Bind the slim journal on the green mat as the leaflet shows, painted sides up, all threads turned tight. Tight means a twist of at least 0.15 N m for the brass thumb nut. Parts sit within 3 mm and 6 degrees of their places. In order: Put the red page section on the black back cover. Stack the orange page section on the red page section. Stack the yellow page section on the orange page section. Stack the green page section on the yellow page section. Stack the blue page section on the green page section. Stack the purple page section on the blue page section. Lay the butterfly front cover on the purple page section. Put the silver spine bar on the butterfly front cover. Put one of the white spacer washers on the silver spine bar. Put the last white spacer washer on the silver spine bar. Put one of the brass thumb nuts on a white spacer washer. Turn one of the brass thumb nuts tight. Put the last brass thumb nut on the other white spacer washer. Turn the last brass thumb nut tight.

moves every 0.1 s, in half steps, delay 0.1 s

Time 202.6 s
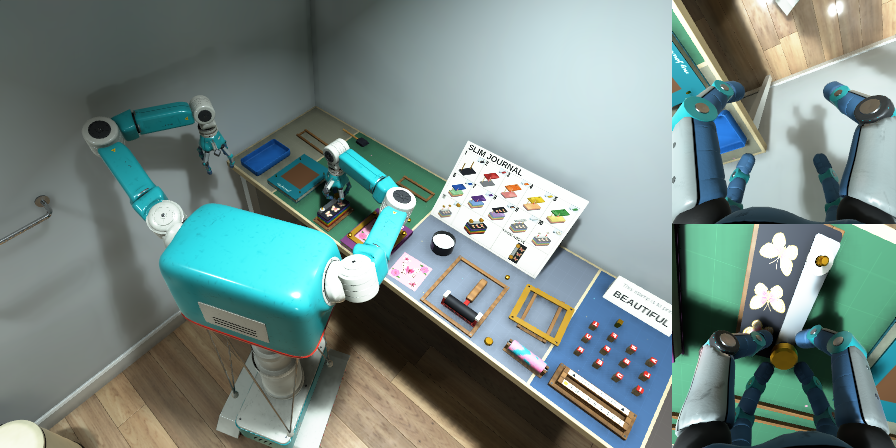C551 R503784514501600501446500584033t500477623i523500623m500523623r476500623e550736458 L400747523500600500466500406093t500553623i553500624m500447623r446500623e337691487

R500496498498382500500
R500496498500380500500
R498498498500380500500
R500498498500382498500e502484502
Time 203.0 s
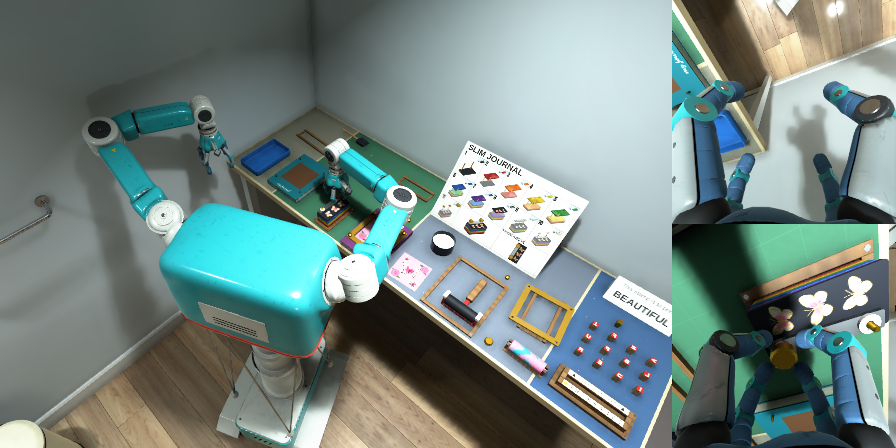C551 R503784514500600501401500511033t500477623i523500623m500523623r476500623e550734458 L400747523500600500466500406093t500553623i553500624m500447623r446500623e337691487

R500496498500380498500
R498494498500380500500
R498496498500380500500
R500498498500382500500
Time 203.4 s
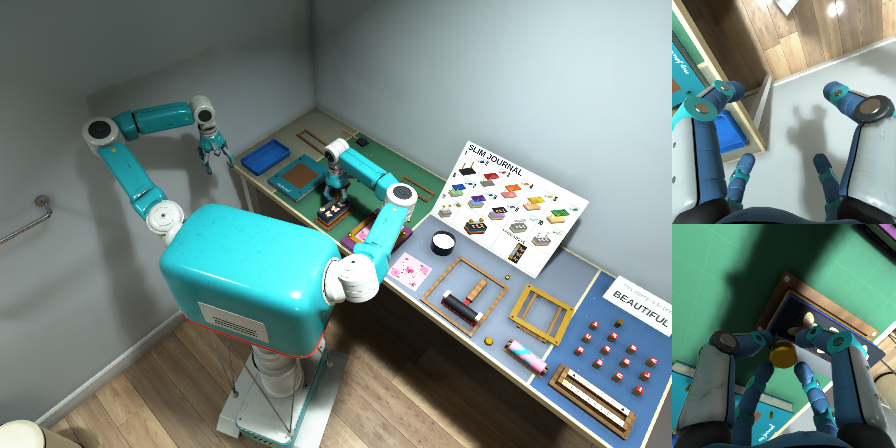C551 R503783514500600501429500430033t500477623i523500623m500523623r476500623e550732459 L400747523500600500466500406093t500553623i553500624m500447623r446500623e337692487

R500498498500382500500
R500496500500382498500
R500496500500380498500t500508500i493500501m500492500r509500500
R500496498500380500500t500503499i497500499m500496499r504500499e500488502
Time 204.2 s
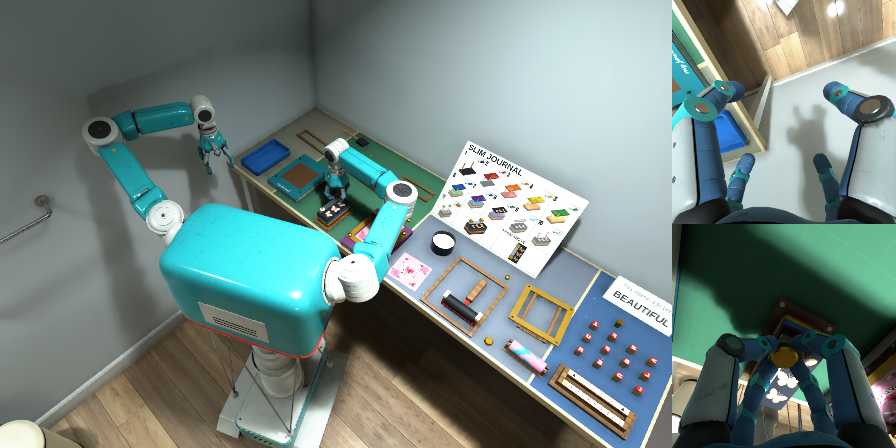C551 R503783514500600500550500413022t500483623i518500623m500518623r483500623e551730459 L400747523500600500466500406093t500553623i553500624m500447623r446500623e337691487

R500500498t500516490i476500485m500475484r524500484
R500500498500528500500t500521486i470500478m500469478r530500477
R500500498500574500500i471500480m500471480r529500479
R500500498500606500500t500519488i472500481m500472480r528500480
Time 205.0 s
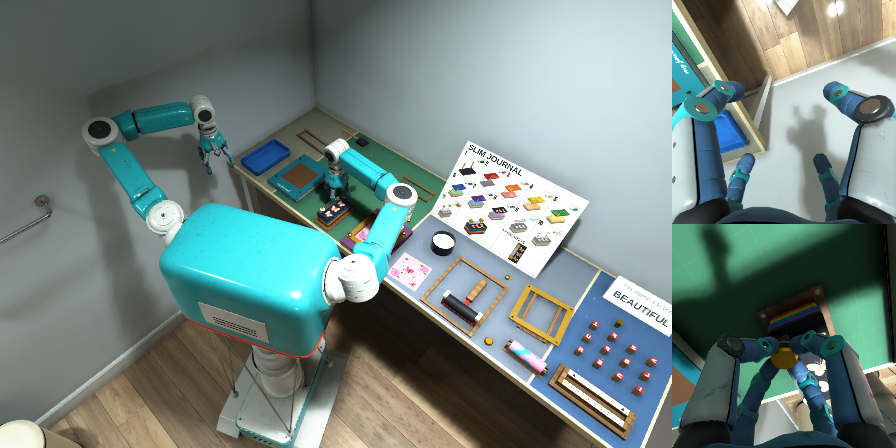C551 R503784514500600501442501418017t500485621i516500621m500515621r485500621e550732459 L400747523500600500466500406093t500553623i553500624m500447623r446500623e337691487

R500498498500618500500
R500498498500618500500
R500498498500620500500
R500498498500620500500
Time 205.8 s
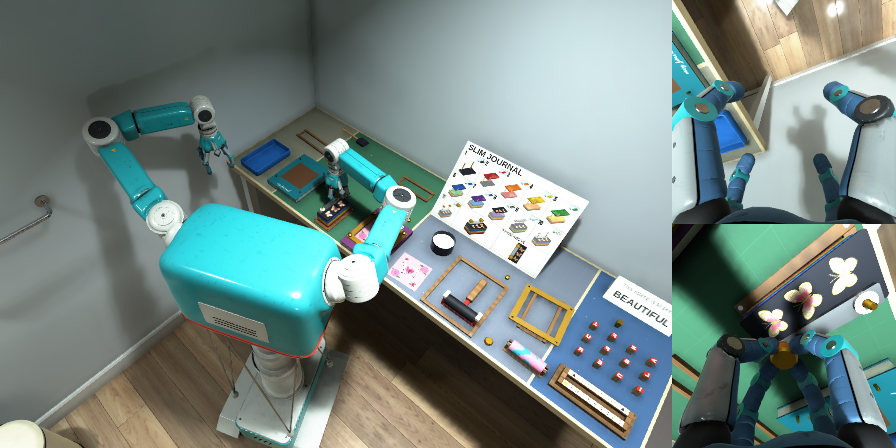C551 R503784514501600500432500573017t500485621i516500621m500515621r485500621e549736459 L400747523500600500466500406093t500553623i553500624m500447623r446500623e337691487

R498500498500618500500e498508498
R498500498502620500500
R498500498502618500500
R498500498500620502500
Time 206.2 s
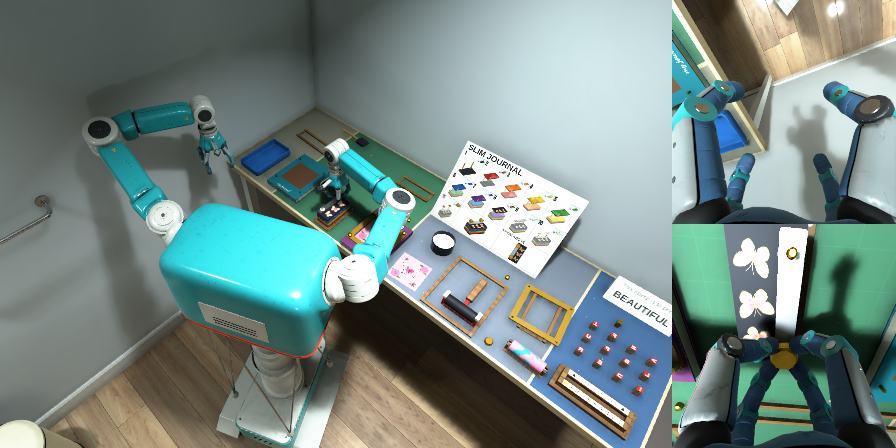C551 R503784514501600500513500599017t500485621i516500621m500515621r485500621e549738458 L400747523500600500466500406093t500553623i553500624m500447623r446500623e337691487

R500500498500620502500
R500500498502620500500e500510498
R498500498502618498500
R500500498500620500500
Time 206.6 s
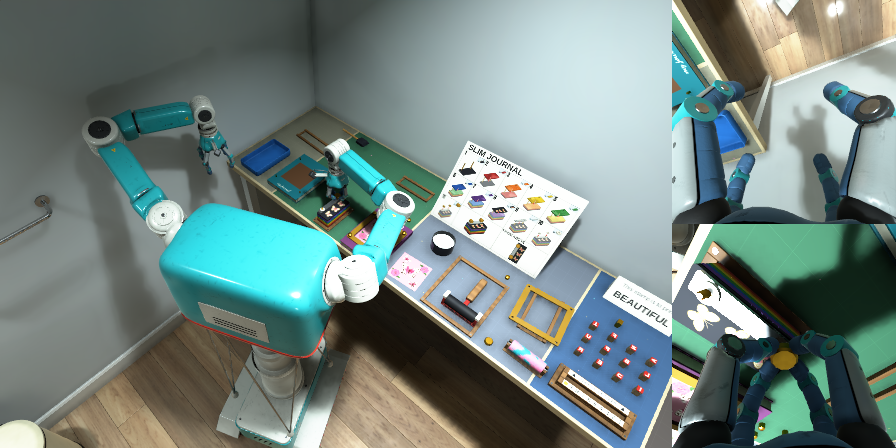C551 R503784514501600500585499552017t500485621i516500621m500515621r485500621e548740458 L400747523500600500466500406093t500553623i553500624m500447623r446500623e337691487

R500500498500620502500
R500500498502620500500t500510495i485500492m500485492r515500492
R500500498500618500500t500501500i499500500m500499500r501500500e496514498
R500500498500592500500t500499500i501500500m500501500r499500500
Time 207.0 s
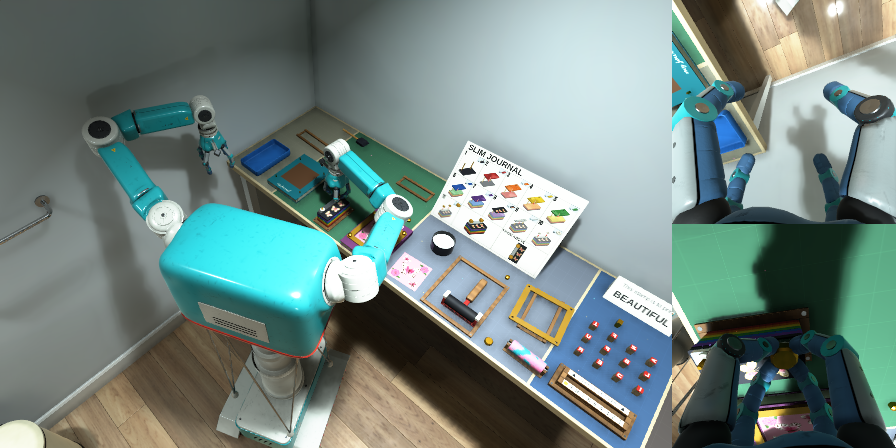C551 R503784514500600500594500467019t500484621i517500621m500516621r484500622e547744458 L400747523500600500466500406093t500553623i553500624m500447623r446500623e337691487

R500500498500546498500t500498500i502500500m500502500r498500500
R500500498500512498500t500498500i502500500m500502500r498500500
R500498498500502500500r498500500
Rm500501500
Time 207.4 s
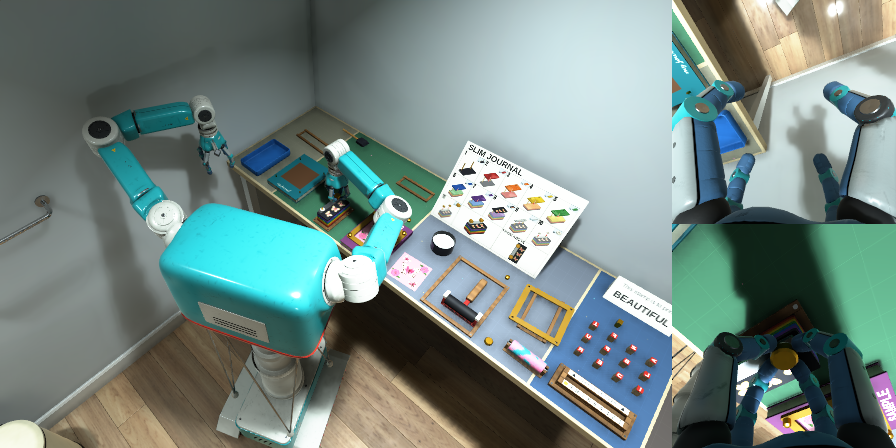C551 R503784514500600500585500448024t500481622i519500622m500518622r482500622e547745458 L400747523500600500466500406093t500553623i553500624m500447623r446500623e337691487

hold
R500496500500474500500
R500496500500430500500
R500496498500400500500t500498500i502500500m500503500r497500500
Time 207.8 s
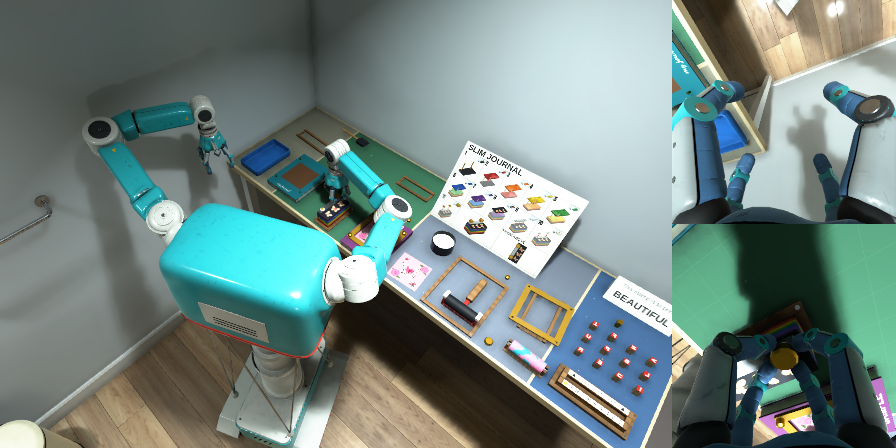C551 R503784514500600500595500470024t500481622i519500622m500519622r481500622e547744458 L400747523500600500466500406093t500553623i553500624m500447623r446500623e337691487

R500496498500392500500
R500496498500390500500m500502501
R500498500500390500500t500498501i502500501m500502501r498500501e508480501
R498498498500390500500t500498501i502500501m500502501r498500501
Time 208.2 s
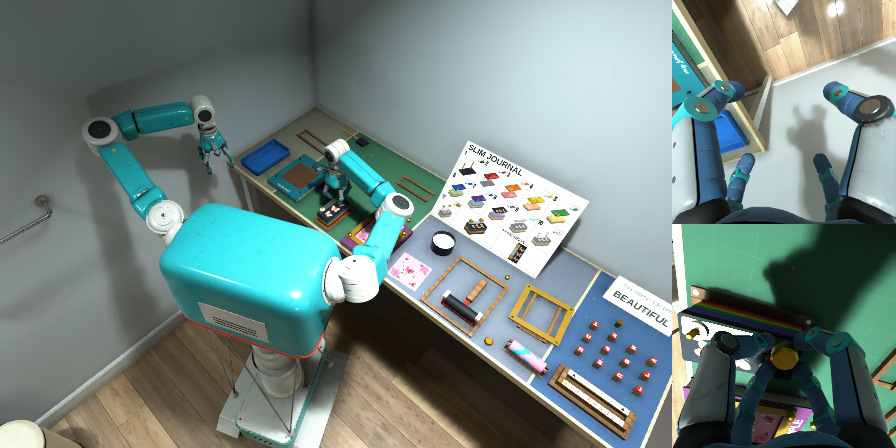C551 R503784514500600500587500549029t500479622i521500622m500522622r479500622e548740458 L400747523500600500466500406093t500553623i553500624m500447623r446500623e337691487

R500496498500390500500t500498501i502500501r498500501
R500496498500388500500t500498501
R500496500500390500500
R498496500500388500500t500499500m500501500
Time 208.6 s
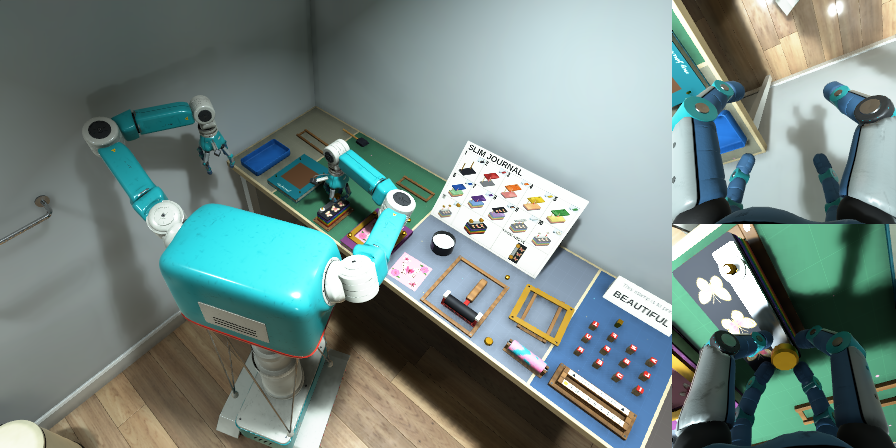C551 R503784514500600500524500597032t500477623i523500623m500523623r477500623e549738458 L400747523500600500466500406093t500553623i553500624m500447623r446500623e337691487

R500496498500388500500
R500498498500388500500
R500498498500390500500
R500496498500390498500e502484502
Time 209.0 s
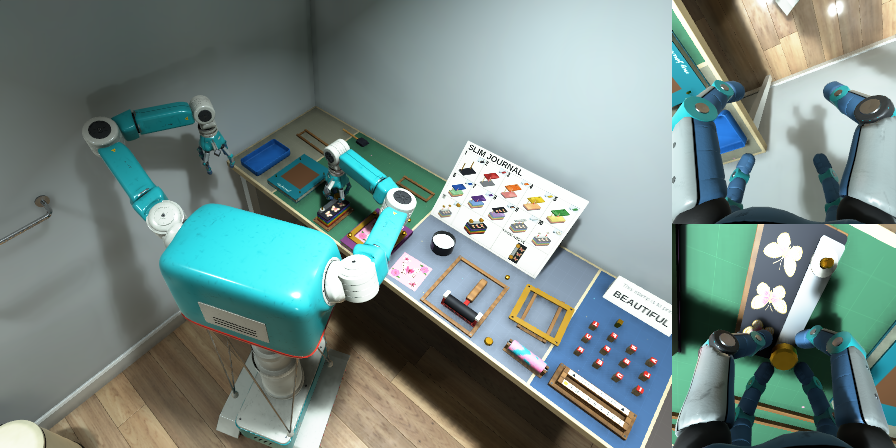C551 R503784514500600501445499583034t500476623i523500623m500523623r477500623e550736458 L400747523500600500466500406093t500553623i553500624m500447623r446500623e337691487

R500496498500390498500
R498496500500388500500
R500498498500390500500
R500496498500390500500
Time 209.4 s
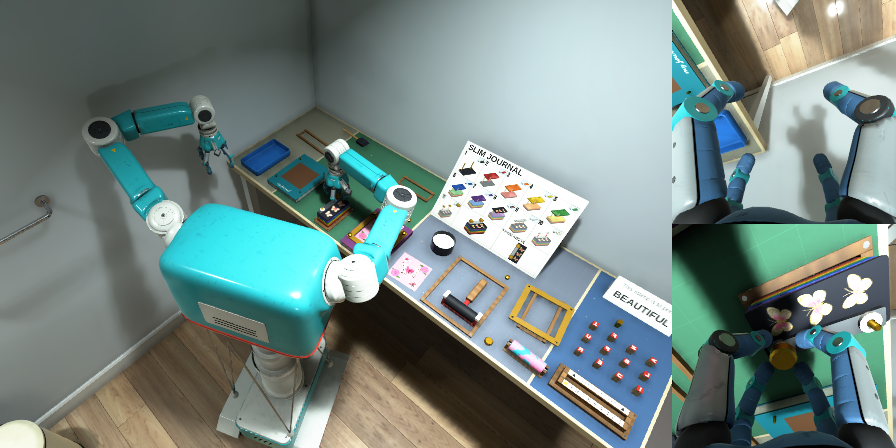C551 R503784514500600501401500516034t500476623i523500623m500523623r477500623e550734458 L400747523500600500466500406093t500553623i553500624m500447623r446500623e337691487

R498496498500390498500
R498496498500390498500t500508500i493500500m500493500r508500500
R500496498500390500500t500503499i497500499m500497499r503500499e500490502
R500496500500412500500t500510496i485500494m500486494r514500494
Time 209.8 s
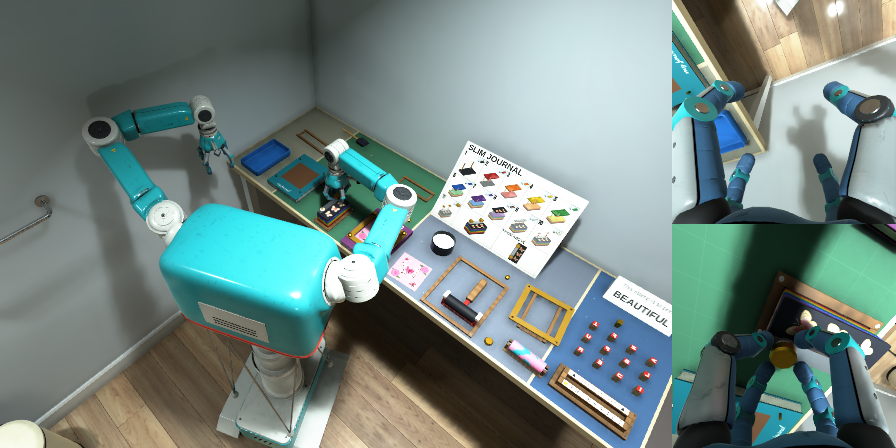C551 R503784514500600500422500438026t500481623i520500623m500520623r481500623e550732458 L400747523500600500466500406093t500553623i553500624m500447623r446500623e337691487

R500496500500458500500t500505500i496500500m500496500r504500500
Rt500502502i503500502m500504502r497500502
Rt500504498i491500496m500493497r508500496
R500500498500500500500t500513491i477500486m500478487r522500487
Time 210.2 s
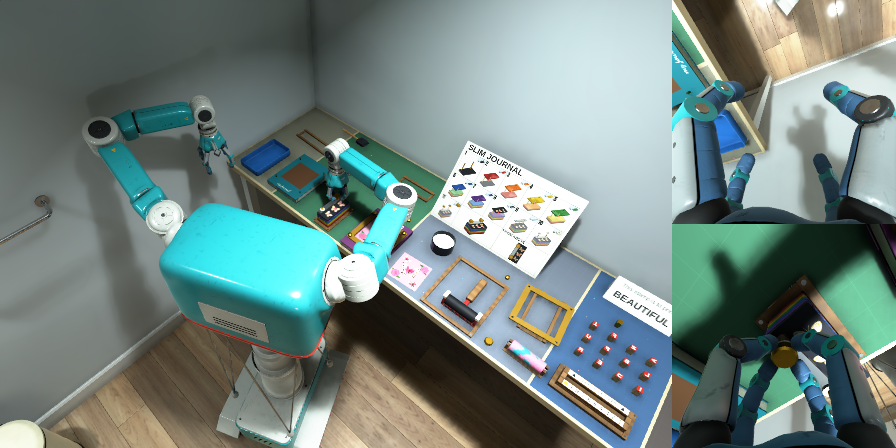C551 R503784514500600500434500425021t500484623i518500623m500518622r483500622e550732459 L400747523500600500466500406093t500553623i553500624m500447623r446500623e337691487

Rt500520486i470500479m500470479r530500479
Rm500473482r528500481
R500496498500526500500t500518488i473500481r527500481
R500496496500570500500
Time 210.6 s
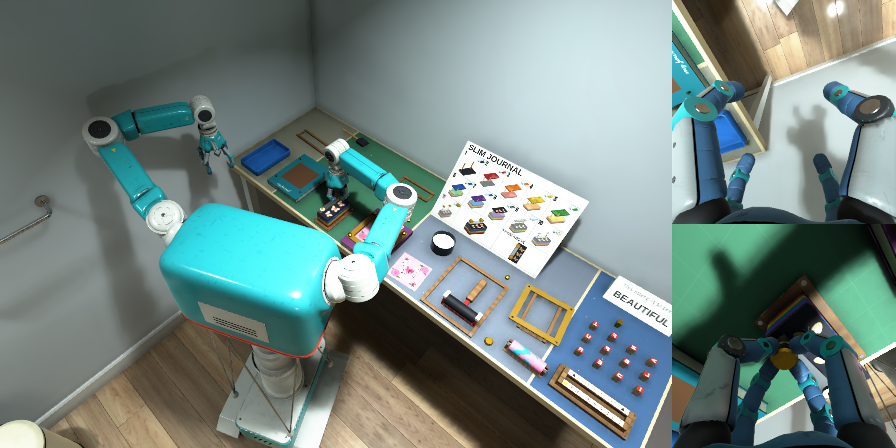C551 R503784514500600500429500429017t500485621i515500621m500516621r485500621e550732459 L400747523500600500466500406093t500553623i553500624m500447623r446500623e337691487

R498498496500600500500t500517489
R498498498502608500500e500502500
R498498498502610500500
R498498498500612500500
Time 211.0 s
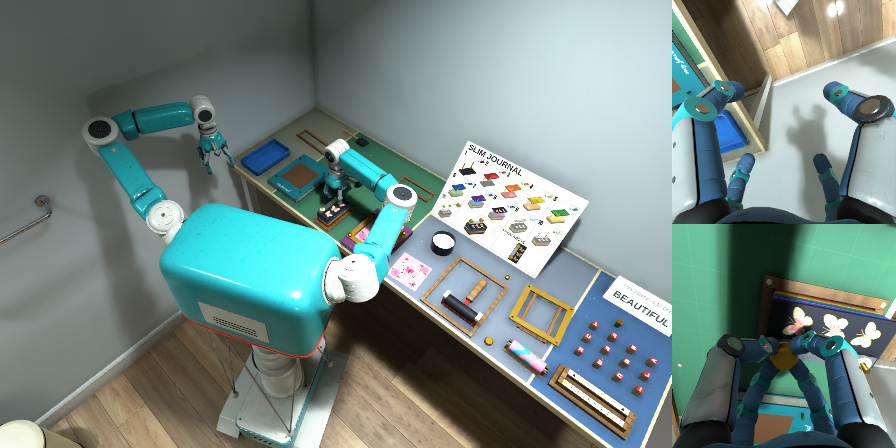C551 R503784514500600501400500499017t500485621i515500621m500515621r485500621e550733458 L400747523500600500466500406093t500553623i553500624m500447623r446500623e337691487

R498498498500612502500
R498498498500612500500
R500498498500612500500
R500498498500612500500e498506500
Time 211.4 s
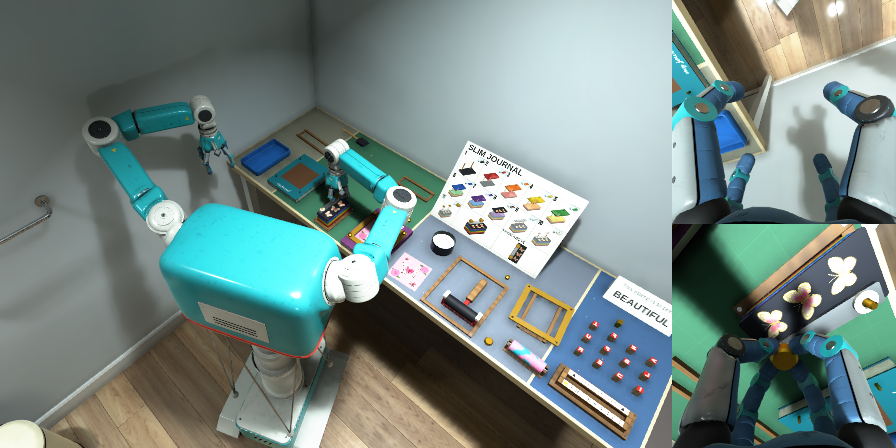C551 R503784514500600500432500573017t500485621i515500621m500516621r485500621e549736458 L400747523500600500466500406093t500553623i553500624m500447623r446500623e337691487

R500498498502612500500
R500498498502612500500
R500498498500612500500
R500498498500612500500
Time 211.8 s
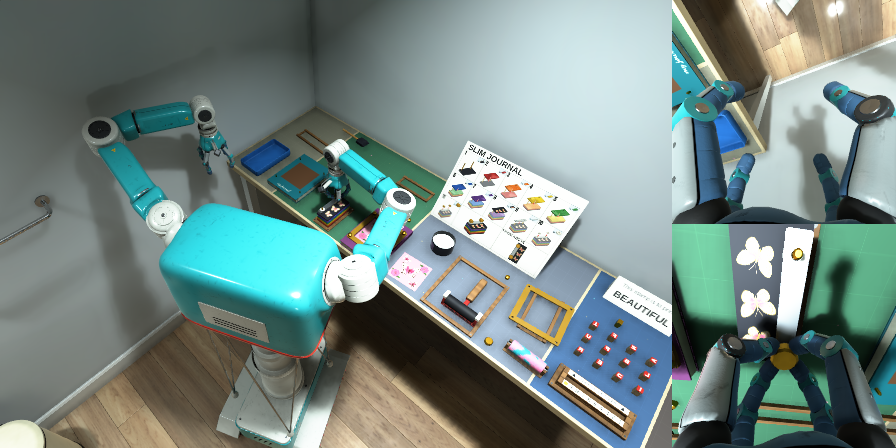C551 R503784514500600500509500600017t500485621i515500621m500516621r485500621e549738458 L400747523500600500466500406093t500553623i553500624m500447623r446500623e337691487

R500498498500612500500e498508500
R500498498500612500500
R500498498502612500500
R500498498502614500500
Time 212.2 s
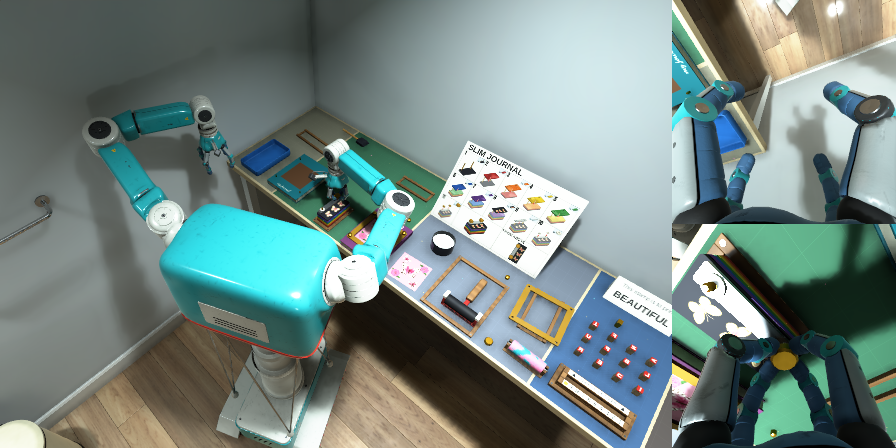C551 R503784514500600500579500562017t500485621i515500621m500516621r485500621e548740458 L400747523500600500466500406093t500553623i553500624m500447623r446500623e337692487

R500498498500588500500
R498498498500544500500
hold
hold
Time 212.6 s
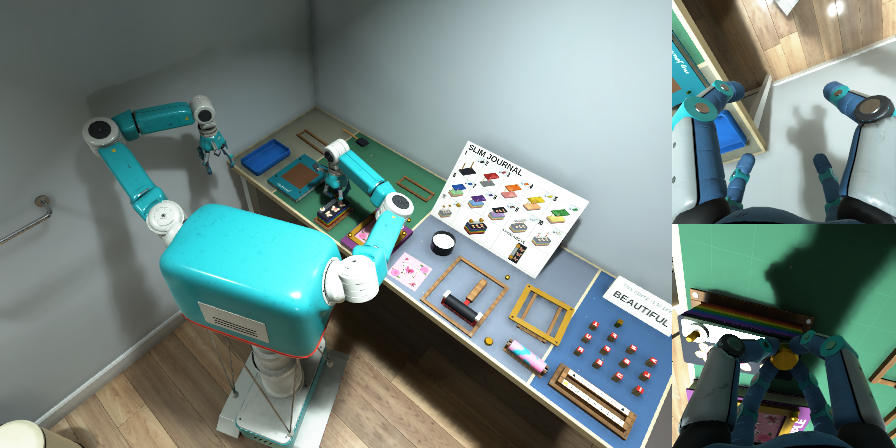C551 R503784514501600500596500527017t500485621i515500621m500516621r485500621e548742458 L400747523500600500466500406093t500553623i553500624m500447623r446500623e337692487

Rt500513493i479499487m500479487r521499487
R498496498t500504498i492500497m500492497r508500497
R498494498t500499500i501500500m500501500r499500500
Rt500498500i502500500m500502500r498500500
R500494498t500497500i503500500m500502500r497500500
R500488498t500497500i503500500m500502500r497500500
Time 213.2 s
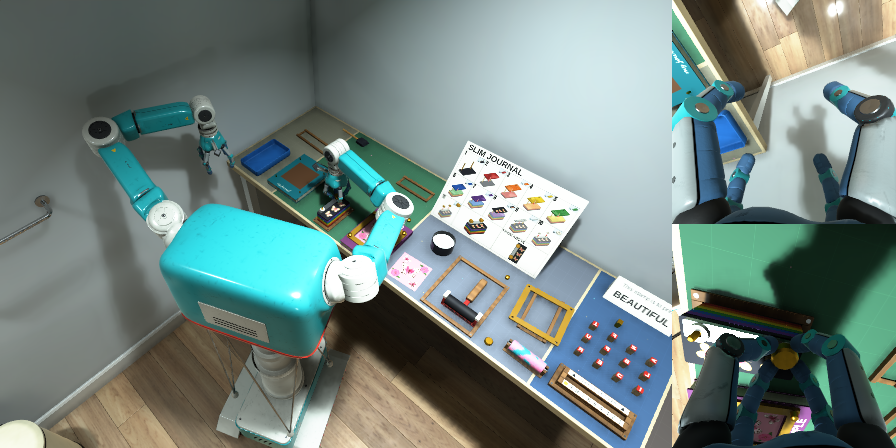C551 R503784514501600500596500526023t500483621i518500622m500519622r482500622e548741458 L400747523500600500466500406093t500553623i553500624m500447623r446500623e337692487

R502466498e506474501
R505446491e516454501
R529452465502498500500t500498500i502500500m500502500r498500500e552454481
R556472435500496500500t500496501i503500501m500503501r497500501e582472458
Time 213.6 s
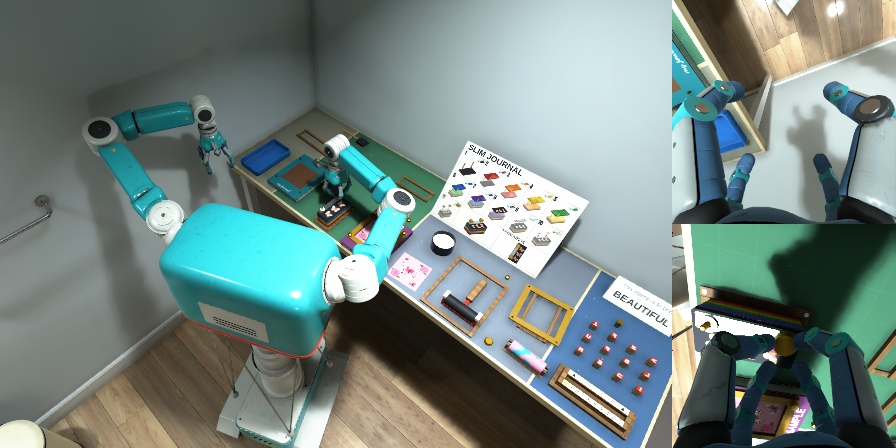C551 R504776513501600500596499526027t500480621i520500622m500520622r480500622e553734457 L400747523500600500466500406093t500553623i553500624m500447623r446500623e337691487

R571486419500496502500i504500501m500504501r496500501e593490441
R570494415500496502500t500497501e588500434
R570498415500494500500t500498501
R573498417498494498500r498500501
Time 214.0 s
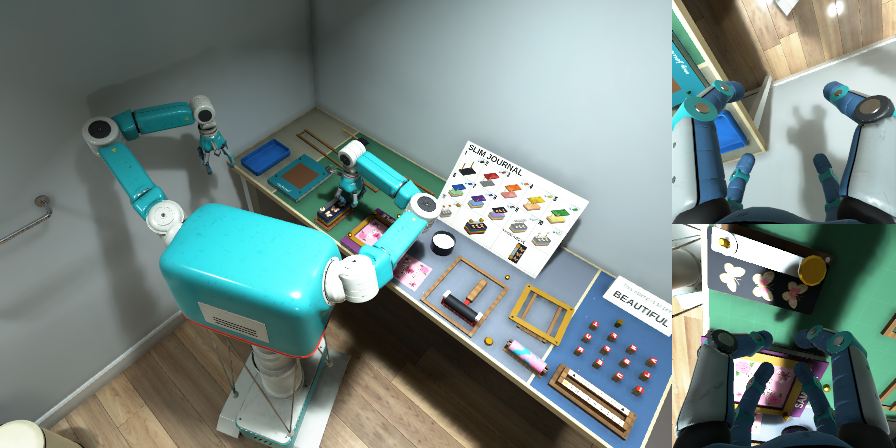C551 R519774496500600501596500529034t500476622i524500623m500524623r476500623e572733443 L400747523500600500466500406093t500553623i553500624m500447623r446500623e337692487

R573498417498494500500m500501501
R571498417500494500500
R572498415500494500500m500501500
R572498415
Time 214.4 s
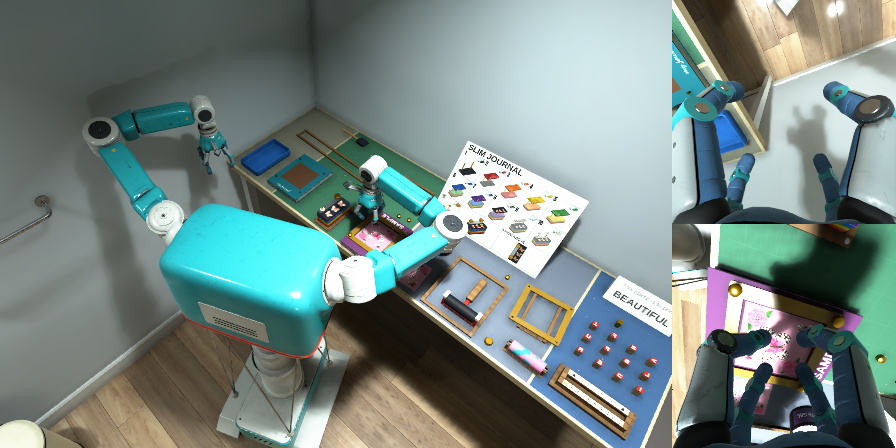C551 R535774478500600501594500534036t500475623i524500623m500525623r475500623e586732423 L400747523500600500466500406093t500553623i553500624m500447623r446500623e337692487

R571498417498496500500
R573496419498494498500
R577496423500494498500
R582498428500494500500
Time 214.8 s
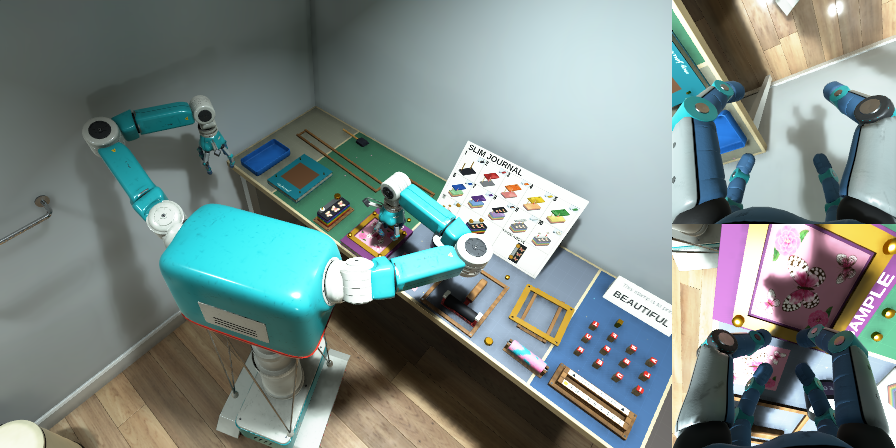C551 R551774460500600500593500537036t500475623i524500623m500525623r475500623e594725398 L400747523500600500466500406093t500553623i553500624m500447623r446500623e337692487

R584498432498494500500
R584498430498494500500
R580496426500494500500
R577496421500494500500
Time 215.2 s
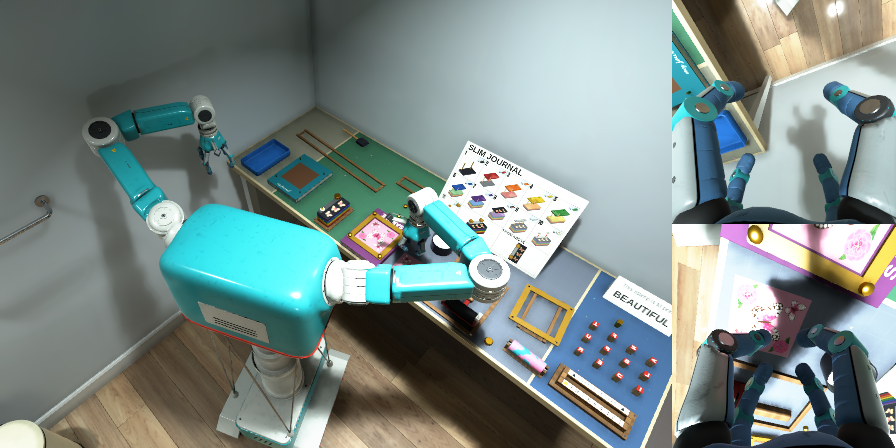C551 R569774445500600500591500541037t500475623i524500623m500525623r475500623e592710374 L400747523500600500466500406093t500553623i553500624m500447623r446500623e337692487

R570496415500494500500
R564498410500494498500
R558498406500494498500e435414444
R553496405500494500500
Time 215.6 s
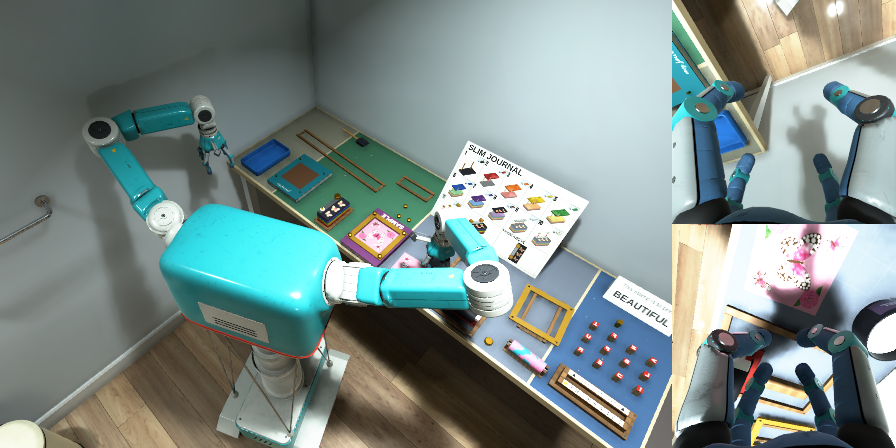C551 R584775426500600500589500545037t500475623i524500623m500525623r475500623e579688359 L400747523500600500466500406093t500553623i553500624m500447623r446500623e337691487

R558496408500494500500
R564498410498494500500
R568498415498494500500
R571498417500494500500
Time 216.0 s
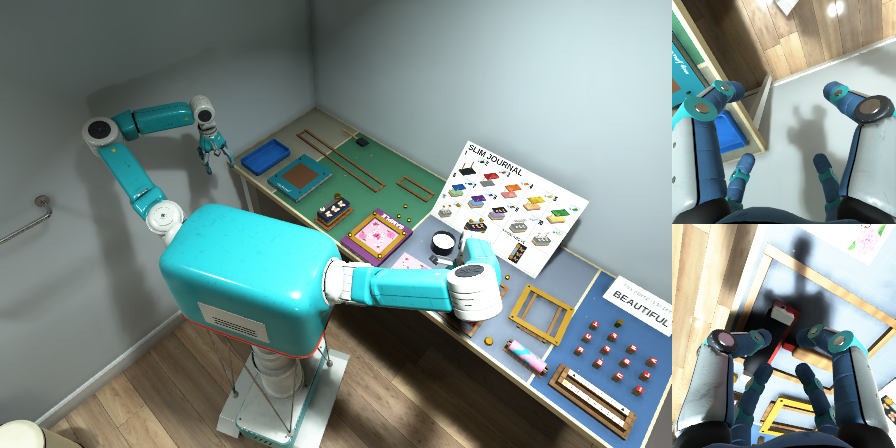C551 R597774407500600500588500548037t500475623i524500623m500525623r475500623e569680352 L400747523500600500466500406093t500553623i553500624m500447623r446500623e337691487

R571498417500494500500
R571498417500494500500
R571504417500494500500
R567512423500494498500
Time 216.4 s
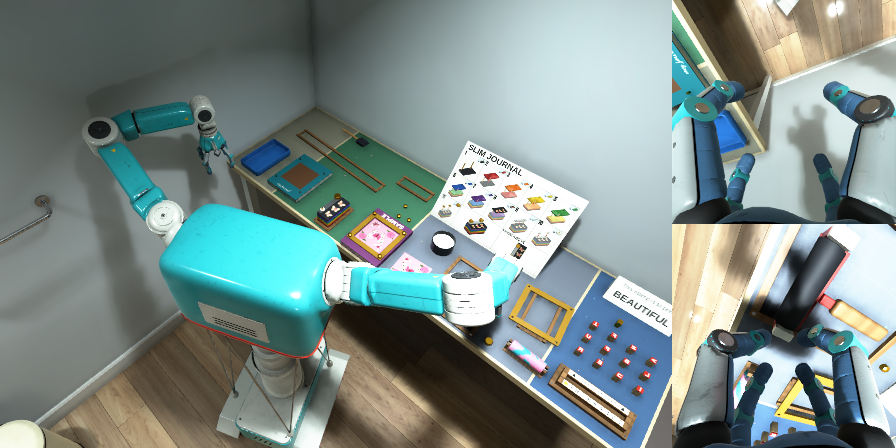C551 R613775389500600501586500552037t500475623i524500623m500525623r475500623e567681348 L400747523500600500466500406093t500553623i553500624m500447623r446500623e337691487

R545528448498494498500
R524538474498496500500
R509526489
hold
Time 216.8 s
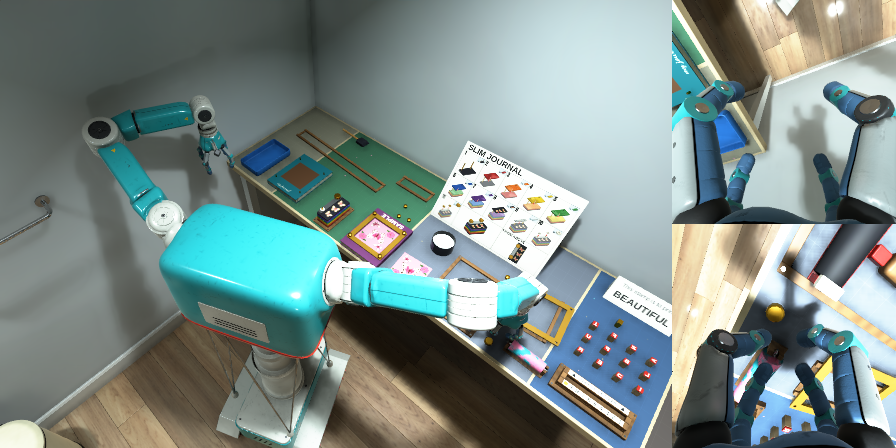C551 R621781379500600500584500555037t500475623i524500623m500525623r475500623e571685349 L400747523500600500466500406093t500553623i553500624m500447623r446500623e337691487

hold
hold
hold
hold
R496504498500480500500
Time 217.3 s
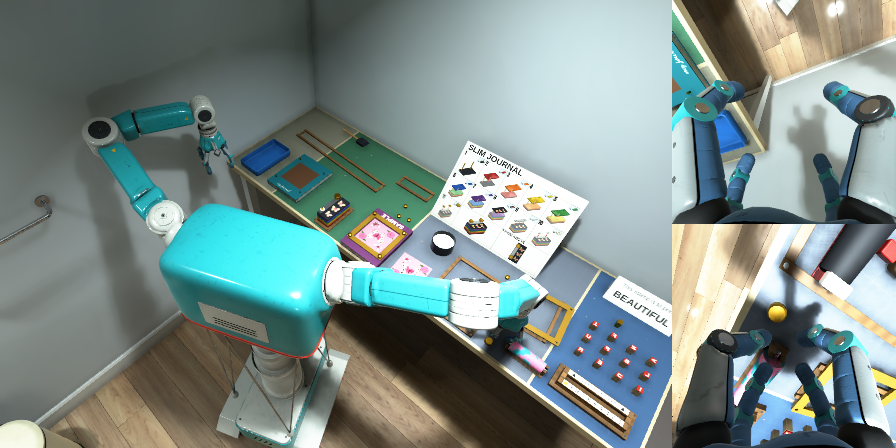C551 R621781379500600500584500555037t500475623i524500623m500525623r475500623e571684349 L400747523500600500466500406093t500553623i553500624m500447623r446500623e337691487

R492510499500458500500
R488518497500438500500
R488520497500426500500
R487522495500420500500
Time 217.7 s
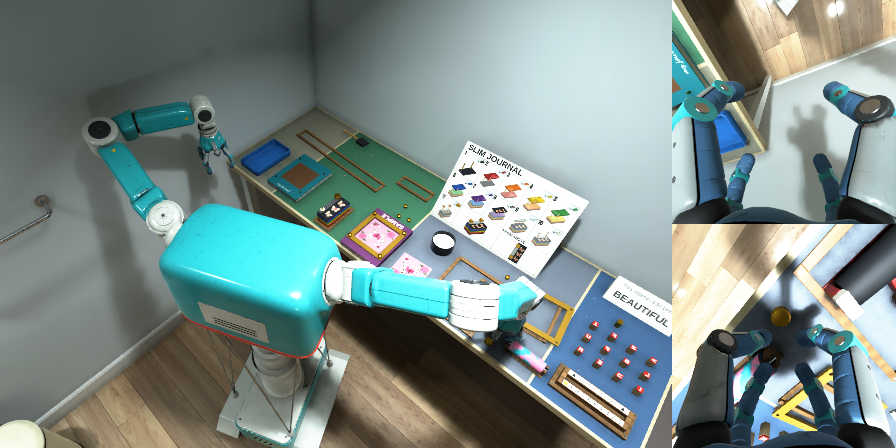C551 R619784379500600500560500580037t500475623i524500623m500525623r475500623e571686348 L400747523500600500466500406093t500553623i553500624m500447623r446500623e337691487

R486522495500420500500
R488522497500424500500
R490522497500432500500
R492530499500458500500
